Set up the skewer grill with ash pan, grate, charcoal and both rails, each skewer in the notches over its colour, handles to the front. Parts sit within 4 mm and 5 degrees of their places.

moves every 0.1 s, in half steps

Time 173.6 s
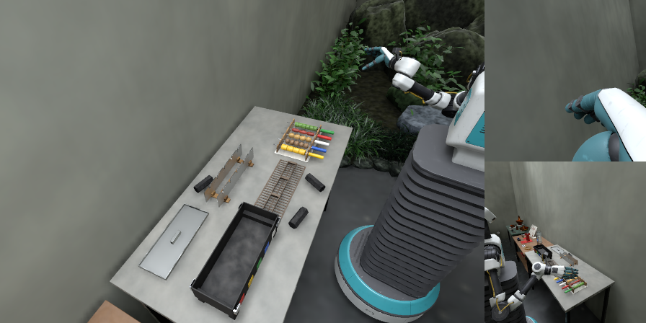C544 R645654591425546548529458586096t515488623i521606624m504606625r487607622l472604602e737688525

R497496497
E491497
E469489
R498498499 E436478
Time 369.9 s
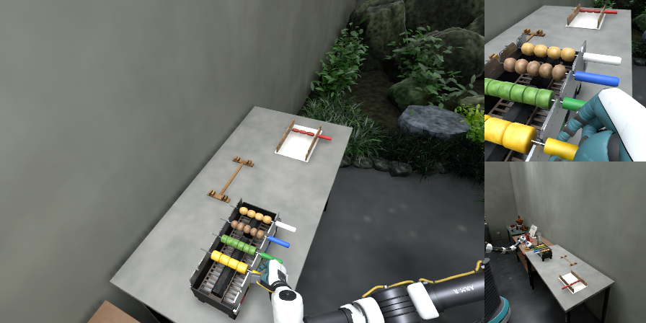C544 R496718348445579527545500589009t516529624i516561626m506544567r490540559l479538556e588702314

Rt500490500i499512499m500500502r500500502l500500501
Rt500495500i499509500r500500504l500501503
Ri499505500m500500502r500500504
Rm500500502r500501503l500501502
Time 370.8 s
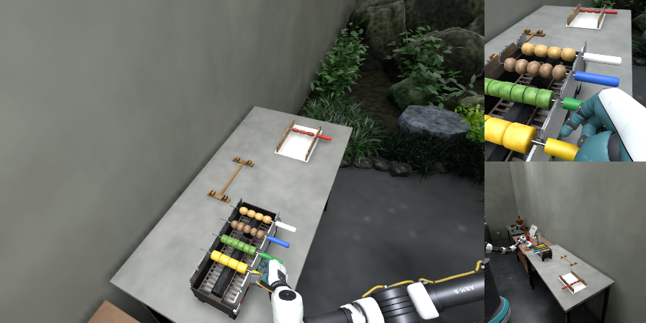C544 R496718348445579527545500589019t516523624i515571626m506544572r490540566l479539560e588701314

R504464499m500500502
R502446499500500500500m500500502
R502440499r500500499
R502438499
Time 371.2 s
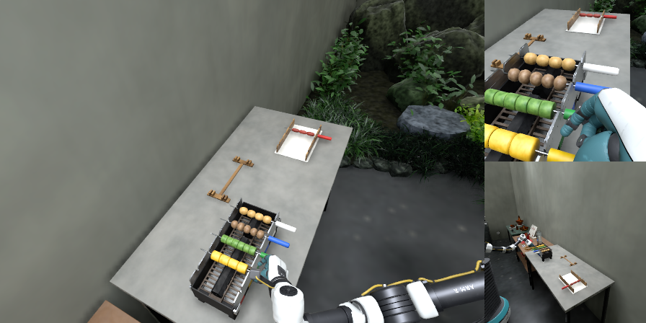C544 R495710348446579527545500589019t516523624i515571626m506543574r490540567l479539560e586698314

R504446499
R504466499
hold
hold
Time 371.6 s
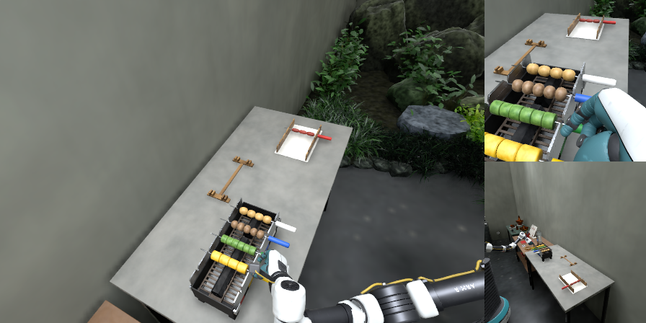C544 R495703348446579527545500589019t516523624i515571626m506543574r490540566l479539560e585696314

hold
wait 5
B499499499
B498495495
B495489489
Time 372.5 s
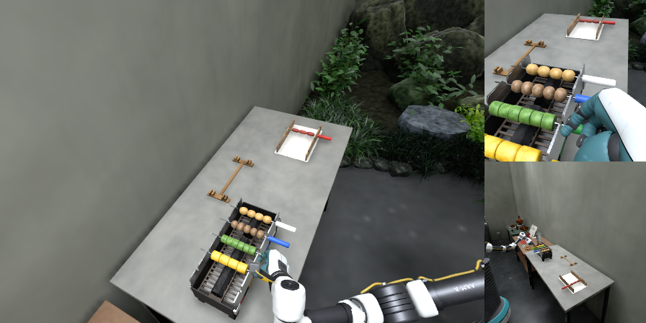C544 R496703349446579528545500589019t516523624i515571626m506543574r490540566l479539560e585696315

B492483482
R504498505 B489477476
B487472471
B485468467
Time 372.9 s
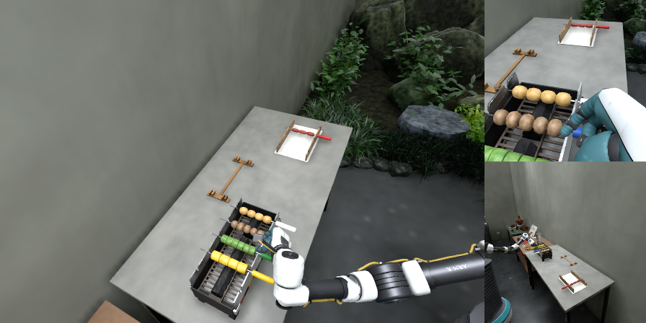C544 R501704372448579531551500586019t516523624i515571626m506543574r490540566l479539560e588696332

B482465463
B481462460
B479459457
B478456454
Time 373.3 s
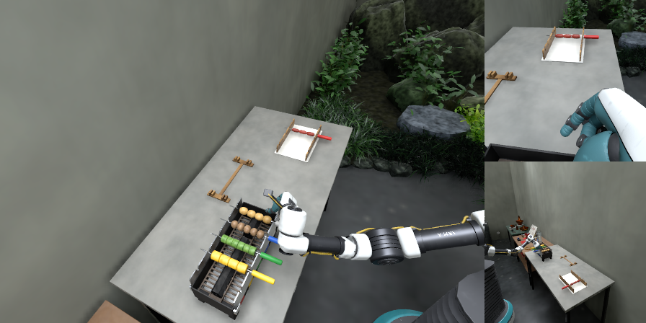C544 R514703410452579537561500580019t516523624i515571626m506543574r490540566l479539560e595696360

B477455453
B478456453
B478456453
B479457455
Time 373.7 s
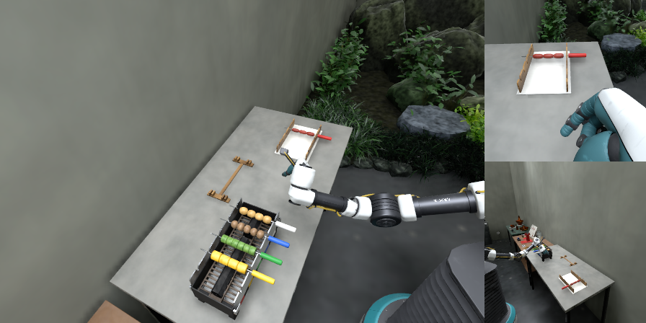C544 R535704454457580543571500570019t516523624i515571626m506543574r490540566l479539560e608696393

B480459457
B481462460
B482465463
B485470468
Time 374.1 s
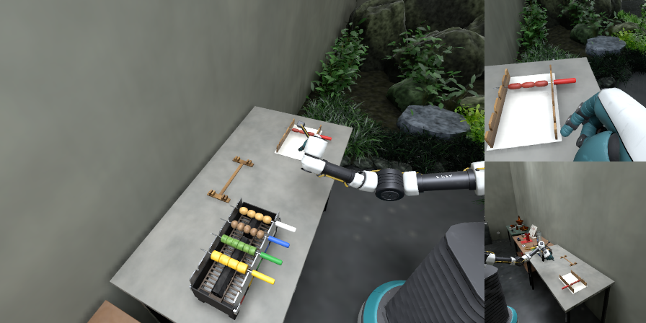C544 R558704489463580548579500561019t516523624i515571626m506543574r490540566l479539560e623696419

B487474473
B490479478
B493484484
B496490490
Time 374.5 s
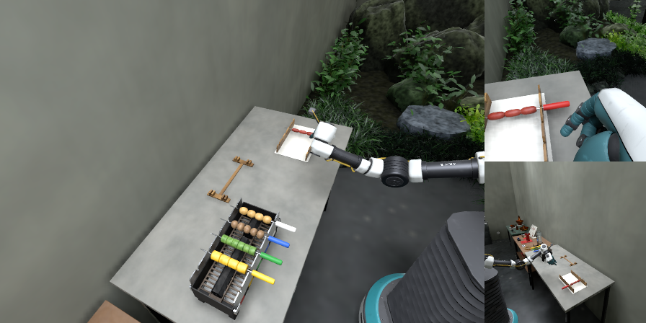C544 R572703507466579550583500556019t516523624i515571626m506543574r490540566l479539560e633696433

B498496496
hold
hold
hold
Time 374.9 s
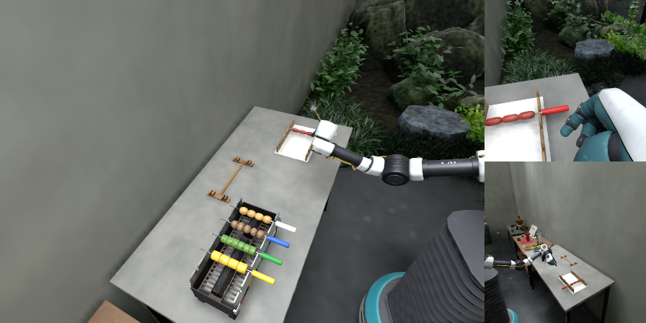C544 R574703508466579551583500555019t516523624i515571626m506543574r490540566l479539560e634696435

hold
hold
hold
hold
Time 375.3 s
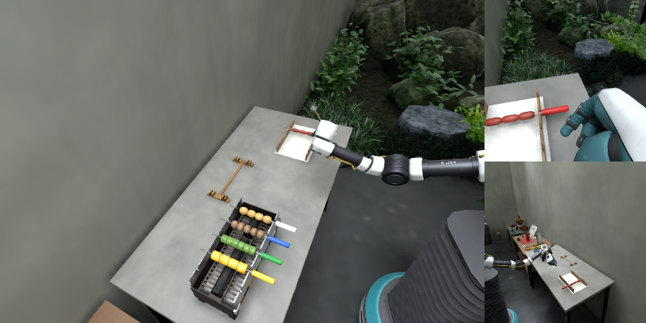C544 R574704509466579551583500555019t516523624i515571626m506543574r490540566l479539560e634696435

hold
R511508515500496500500
R520522537500490500500
R533536562500482500500
R539544576501476501500
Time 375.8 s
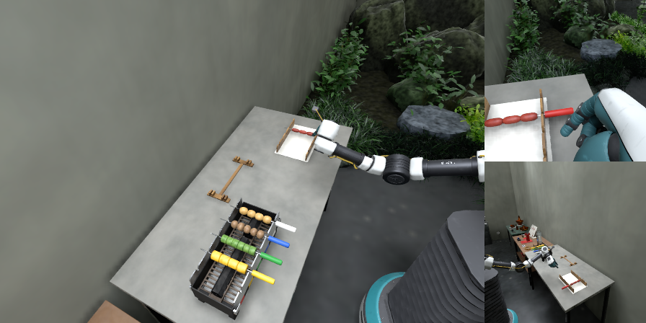C544 R577708515463580548580500560019t516523624i515571626m506543574r490540566l479539560e639699439

R542550584501470501500
R544552589501466501500
R544550589501462501500
R544552589501462501500
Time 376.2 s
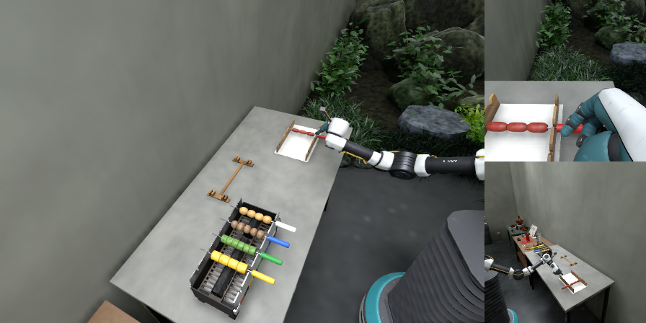C544 R584719533453579539564500577019t516523624i515571626m506543574r490540566l479539560e655707452

R542550584500466500500
R539546579500472500500
R533538565501480501500
R526528548501488501500
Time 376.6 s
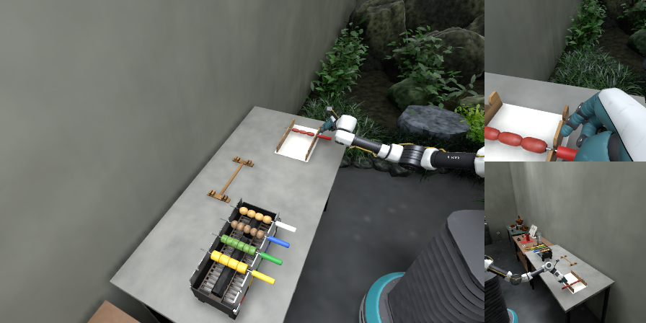C544 R591729548446579529548500588019t516523624i515571626m506543574r490540566l479539560e668706462

R517514526500494500500
R507502507500498500500
hold
R503496497
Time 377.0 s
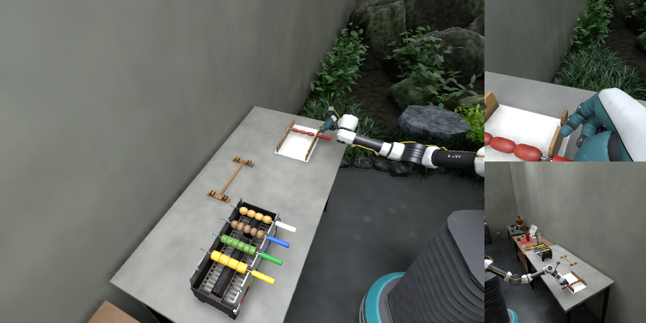C544 R593731552445579528545500589019t516523624i515571626m506543574r490540566l479539560e669706463

hold
R504506498
R504522498
R506538500
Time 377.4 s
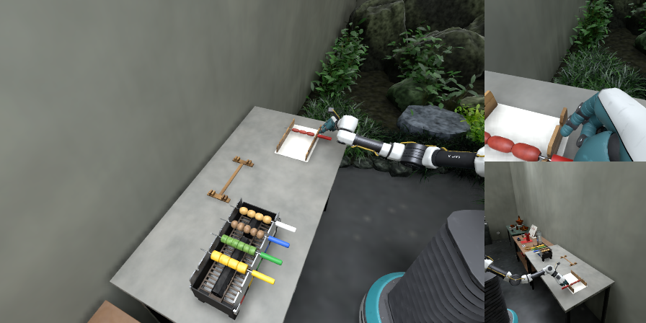C544 R593733552445579528545500589019t516523624i515571626m506543574r490540566l479539560e669706463

R504546498
R503542497
R501534496
R503520497
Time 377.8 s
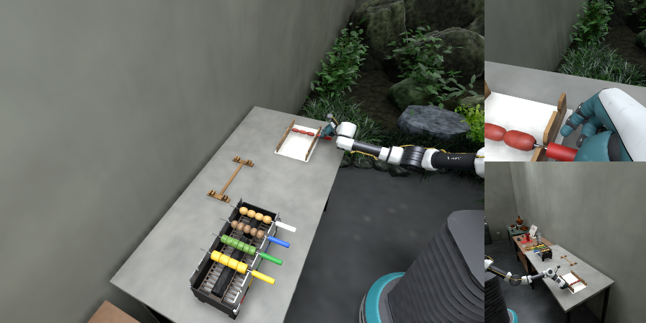C544 R594743552445579528545500589019t516523624i515571626m506543574r490540566l479539560e668708461

hold
hold
hold
R504498496t500505500i500494500
R503500494
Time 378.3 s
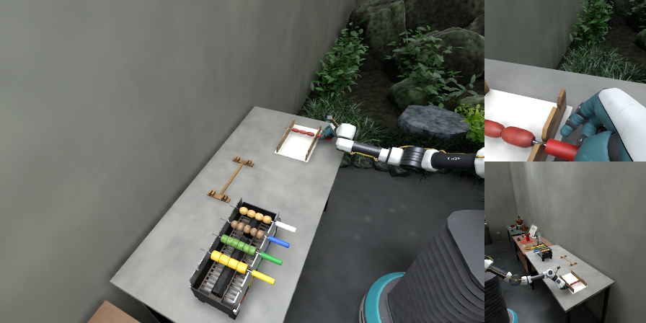C544 R594744552445579528545500589017t516524624i515569626m506543574r490540566l479539560e668708460

Rt499505500i500493500
Rt499504500i500493500
Rt500504500i501493500
Rt500504500i501493500
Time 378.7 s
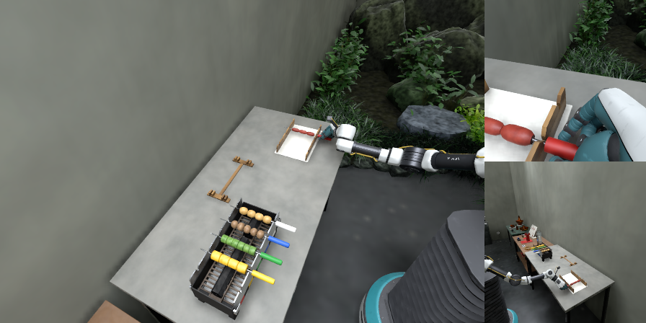C544 R594745552445579528545500589008t515530624i515562626m506543574r490540566l479539560e668709460

Rt500505500i500498499
Rt500502499i501494498
Rt501509497i502487496m500500498r500500499l500501498
Rt501515495i503481494m500500497r500500497l500500497
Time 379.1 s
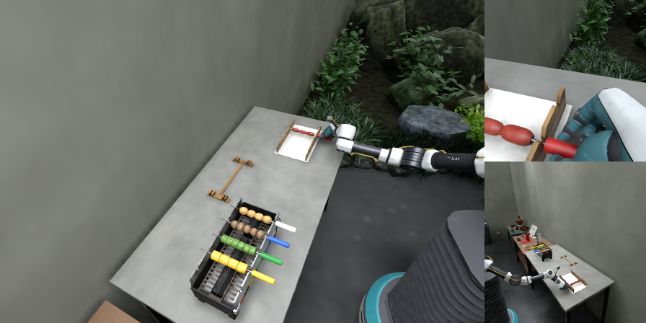C544 R594745552445579528546500589005t515532624i516560626m506544574r490540565l479539559e668709460

Rt501517494i503480492m500500497l501500497
Rm500500497r500500497l501500497
Rm500500497r500500497
Rm500500497r500500497l500500498
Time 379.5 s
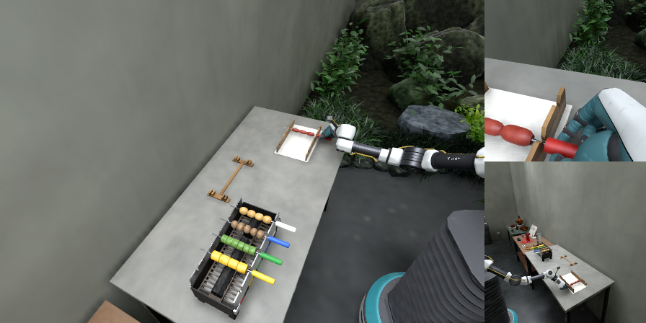C544 R594745552445579528546500589004t515532624i516559626m506544570r490540561l479539555e668709460

Rl501499501
Rt501516495l501499501
hold
Rl501499501
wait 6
R503470497
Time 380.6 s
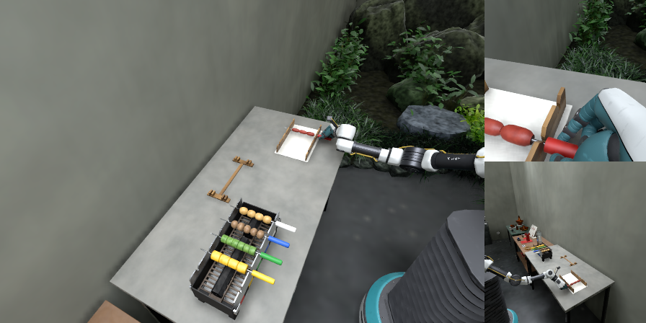C544 R594745552445579528546500589004t515533624i516559626m507544568r491540560l480537556e668709460

R501442496500502500500
R498412490500506500500
R498398482500514500500
R493404464500524500500
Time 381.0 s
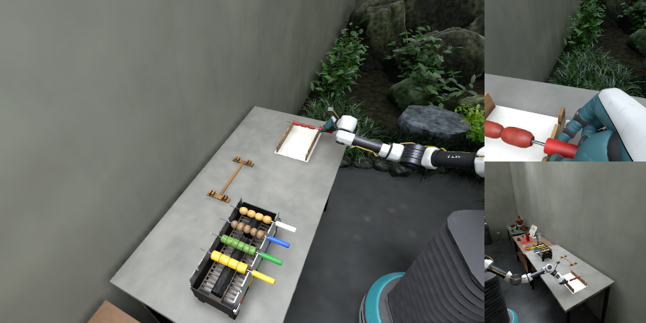C544 R593728550447579531551500586004t515532624i516559626m507544568r491540560l480537556e668706462

R488420445500534500500
R483436436500540500500
R482440437500542500500
R483444438500542500500
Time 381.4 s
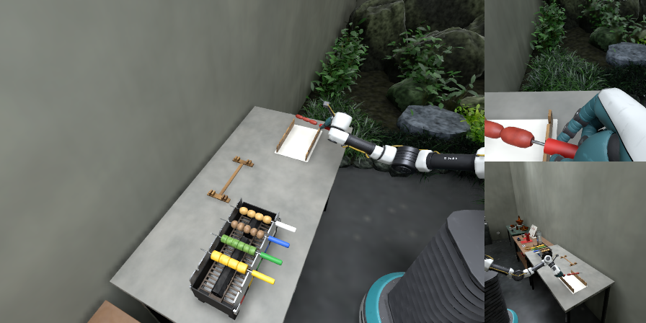C544 R590716539457579544572500570004t515532624i516559626m507544568r491540560l480537556e657704456

R483444438500542500500
R482444437500540500500
R480440436500538500500
R481442437501534499500
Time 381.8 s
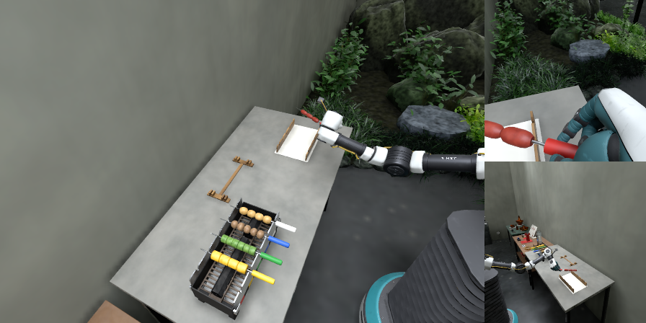C544 R586706527470579553588501548004t515532624i516559626m507544568r491540560l480537556e642696447

R485448443501526499500
R493466464500514500500
hold
hold
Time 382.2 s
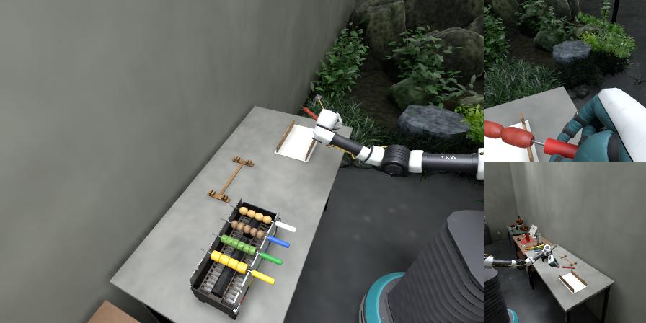C544 R585701522476579556592500540004t515532624i516559626m507544568r491540560l480537556e636690443

hold
hold
B501502503
B504508511
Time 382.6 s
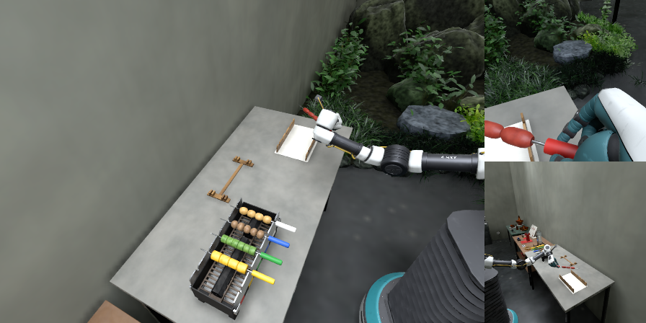C544 R584701521475580555591500541004t515532624i516559626m507544568r491540560l480537556e635690442

B509517523
B514526536
B518535548
R497494491 B521543558
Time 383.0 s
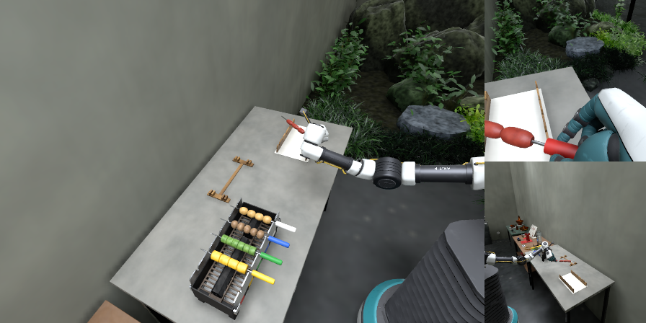C544 R559701494469580552586500551004t515532624i516559626m507544568r491540560l480537556e621690425

B523548566
B525553573
B526556577
B527559580
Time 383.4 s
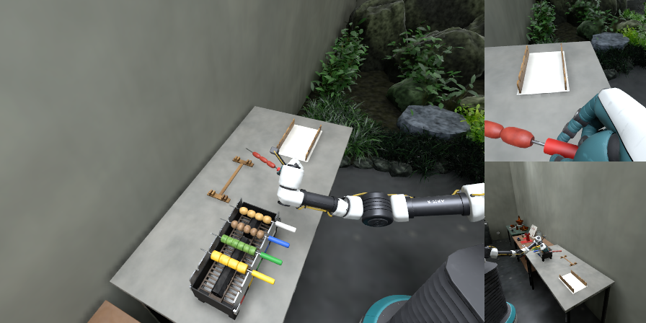C544 R521701438459580544573500568004t515532624i516559626m507544568r491540560l480537556e598690386

B527559580
B526557578
B525553574
B523548567
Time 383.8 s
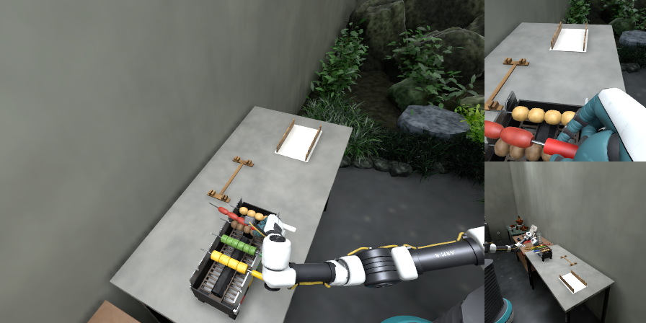C544 R495700372450579534557500583004t515532624i516559626m507544568r491540560l480537556e581690338

B520542558
B517536549
B513527537
B510518525
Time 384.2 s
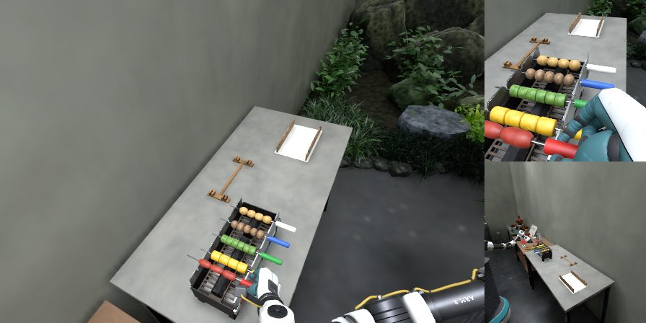C544 R487700331446579527545500589004t515532624i516559626m507544568r491540560l480537556e577690305

B505508512
hold
hold
hold
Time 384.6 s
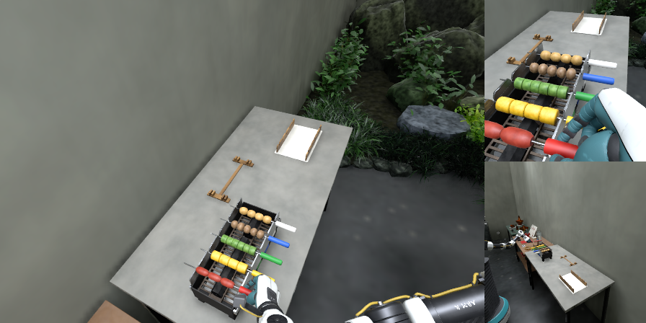C544 R487701329446580526544500590004t515532624i516559626m507544568r491540560l480537556e577690301

hold
hold
hold
hold
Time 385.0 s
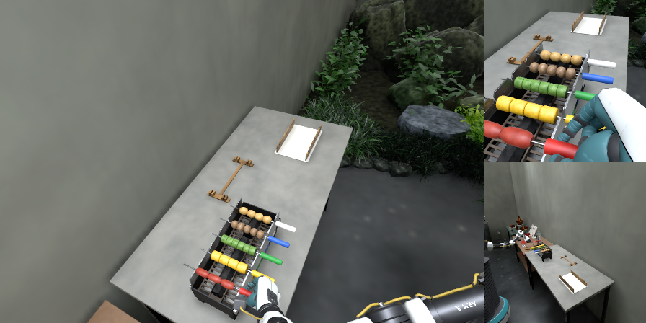C544 R487701327445580526544500590004t515532624i516559626m507544568r491540560l480537556e577690300

hold
R504496501
hold
hold
R504502503
